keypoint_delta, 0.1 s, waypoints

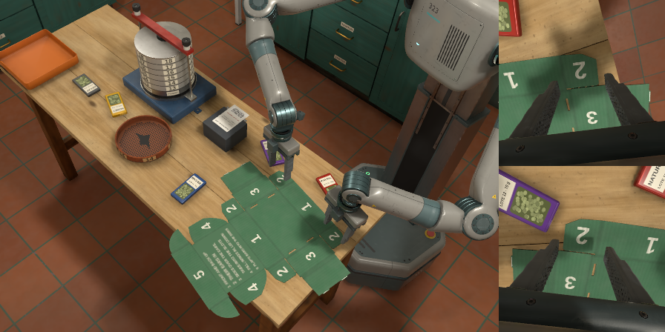R 133 1355 992, 4 100 -6, 59 -7 -81, 70. L 300 1356 762, -3 100 5, 58 6 -81, 70. Base. Camera 1420, 2 80 59, 100 -2 0

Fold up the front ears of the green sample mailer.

R498539503501500499501499499 L499539506498499498498499499 B500501500
